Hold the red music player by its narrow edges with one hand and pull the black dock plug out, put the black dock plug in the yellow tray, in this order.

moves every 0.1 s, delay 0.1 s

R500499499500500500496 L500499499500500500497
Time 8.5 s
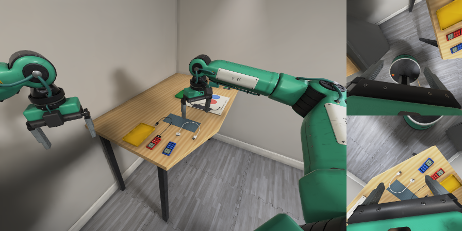C534 R524591386500600500408500460110e604549341 L421578329499600500592501540110e359536261

R497500500499501500500 L503501502501501500500
R493502502498503499490 L507504508502503501491
R485506506497508498500 L516509519505508502500
R476511510494512498489 L526516531508512502492
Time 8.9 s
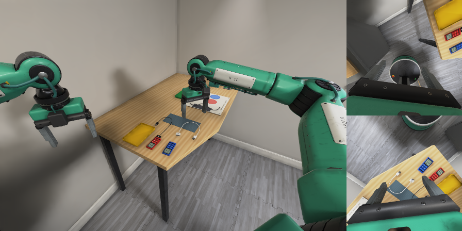C534 R522592388501600498407500463096e602549342 L423579332498600502593501537098e360536263

R470514512492515498500 L532521538509515503500
R468516512492516498489 L533522541510516503491
R469517511492515498500 L534523539511516502500
R470518509492515499490 L534525538511515501492e524514526
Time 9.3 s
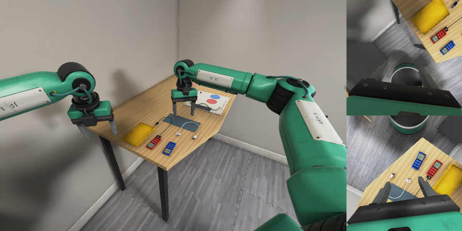C534 R510599393502599486401500484074e588550348 L436588348497599515599501516081e369539274

R470519509492515499500 L532527537511515500500e522517523
R470521508492516500489 L532528538511516500491e522521522
R471522507492516501500 L530530536511516499500e521524520
R472524506492515501489 L531532535511516499492e521524518
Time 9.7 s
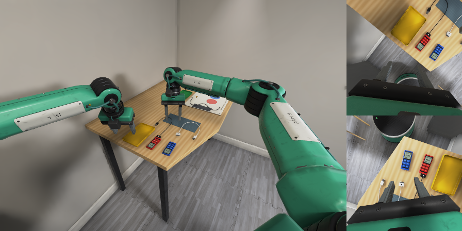C534 R496609398497596472400500509053e570556354 L452601367503595531600500491064e382549286

R472526504492515501500 L530534534511516498500
R473527503492516502500 L528535534511516498500
R475528502493516503500 L526538532511515497500
R477530500493516503500 L526540530511515496500
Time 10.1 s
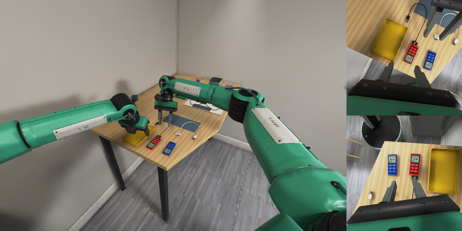C534 R486619400489592463404500529042e561562355 L463614380512590541596500471056e388557291

R480528498493514503500 L522537525510514496500
R483525498494512503500 L518534521509513497500
R488518497496509502500 L513525515507509497500
R493511497498506502500 L508517508504506498500
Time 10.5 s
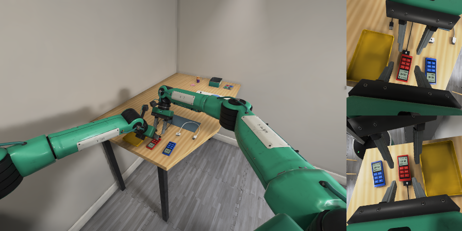C534 R478631400478588457412500547042e554571355 L472630390526584548588500453056e395570294

R496505497499503501500 L503508503502503499500
hold
R499499499
hold
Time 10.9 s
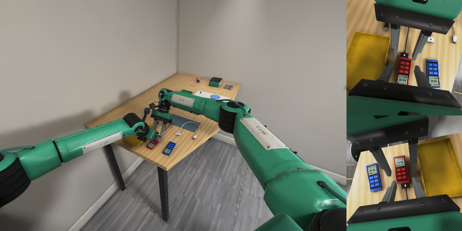C534 R477633399475587457414500550042e553574355 L474633392529582549586500450056e397575295

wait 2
R500498498
R500497497 L499497498
hold
L500498498
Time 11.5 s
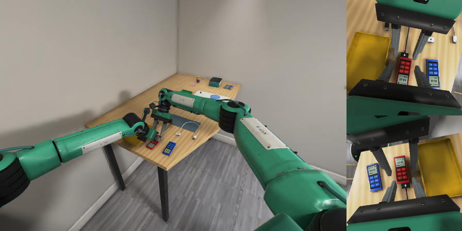C534 R477633399475587457414500550042e553574355 L474633392529582549586500450056e397574295

hold
hold
R501503500500501500500 L501503499
R503508502 L503508500501501500500
R502511502 L503511500
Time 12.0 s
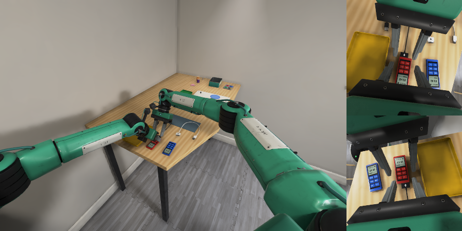C534 R477634400475587457414500551042e554574355 L474634392529582549586500450056e397575295

R501511500 L501510499
R500508499 L499507498
R500505498 L499504498
L499501499
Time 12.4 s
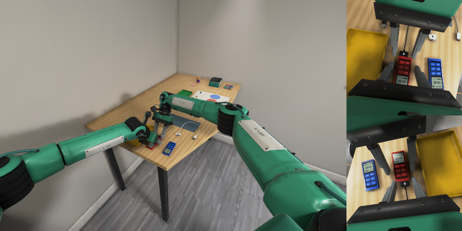C534 R478638401474587457414500551042e552576354 L475638392529582550586500449056e398577295

hold
hold
L500498499500500499460
L500499499500500500460
L499499499500500500460
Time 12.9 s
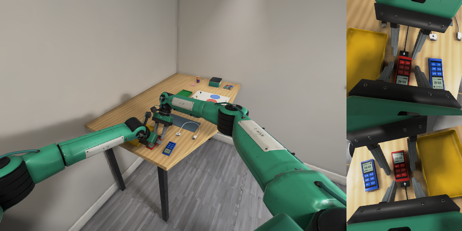C534 R478639400475587457414500551042e552577354 L475638392529582549586500449048e398578295

L499499498500500500490
L499499498500500500490
L500499499500500500490
L500499499
hold
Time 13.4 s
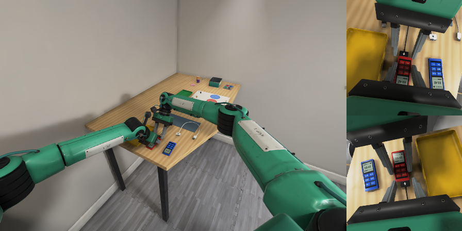C534 R478639400475587457414500551042e552577354 L475638392530582549586500449039e398578295

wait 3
R500499499500500500460
R500499499500500500460
R500499498500500500462
hold
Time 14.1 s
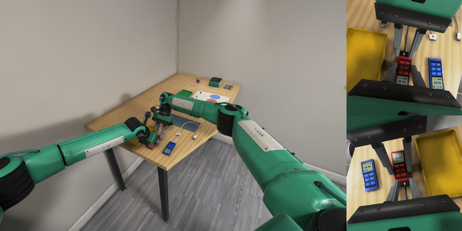C534 R478639401474587457414500551025e552577354 L475638392530582549586500449039e398578295

hold
L499499499
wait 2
R500499499
R501499500
R502499502
R504499504
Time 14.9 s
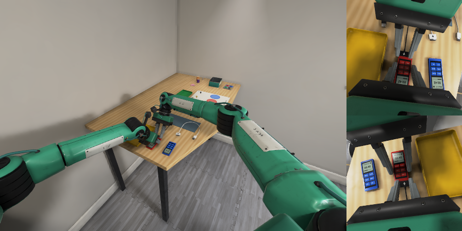C534 R478639401474586457414500551025e552577354 L475638392530582549586500449039e398578295

R505499506
R505499506
R504498505
R502498503
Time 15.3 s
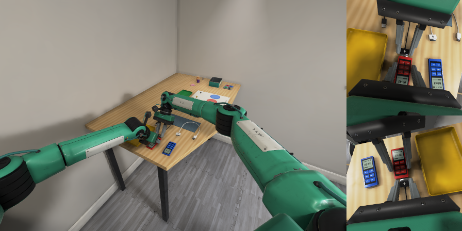C534 R479639403474586456414500551025e551577354 L475638392530582549586500449039e398578295

hold
hold
hold
L500499498500500500514
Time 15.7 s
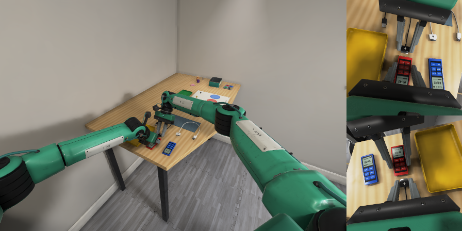C534 R480639404474586457414500551025e550577354 L475638392530582549586500449039e398578295

hold
hold
hold
R499496498 L499495498
R498492498 L497489495
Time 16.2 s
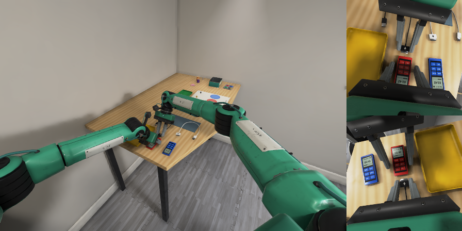C534 R480639404474586457414500551025e550576354 L475639392529582549586500449053e398577295

R493486498500504500500 L492480487500500500504
R484480499500511500500 L485471477
R475479499500516500500 L478467469500500500524
R470483498501518500500e493492502 L475470464
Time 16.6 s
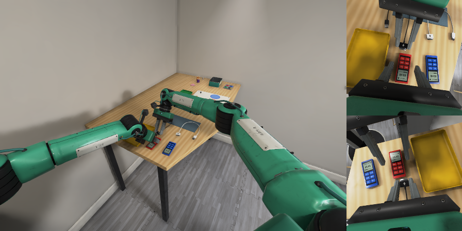C534 R476634404471586459418500557025e550574354 L471631387529582549586500449057e391573292

R467489499501520500500 L473475461500500500520
R466493500500520500500 L472479460
R465497500500519500500 L472482460500501500512
R465499500500519500500 L471484459
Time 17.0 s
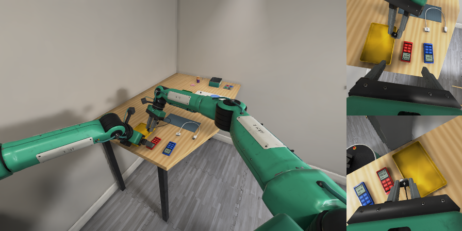C534 R463629405462587468437500577025e549572355 L460620372529582550586501449098e375566282

R469503499501519501500 L472486461
R475506499501516501500 L477489466
R483508500500512500500 L483492474
R491507500500508500500 L488495483499500500500
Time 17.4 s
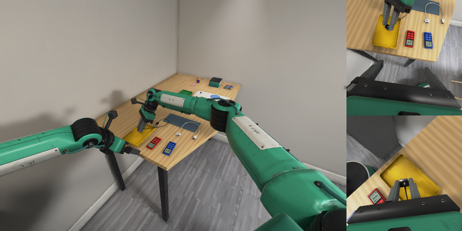C534 R450630405454587480459500591025e545572355 L449615357529581550586501449110e362563269

R497505499500504500500 L493498490
hold
hold
hold
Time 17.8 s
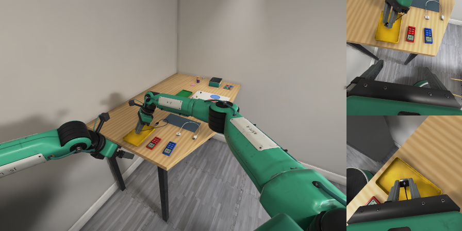C534 R447633405453587483466500594025e544573355 L445614352529582549586500449110e358562264

hold
hold
R500499499 L501499500
hold
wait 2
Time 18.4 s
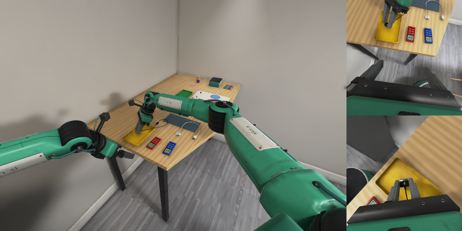C534 R447633405453587483466500594025e543573355 L446614352529582549586500449110e358562265

R501505499
R501511499501501500500
R501512499
R501507500
R501504499
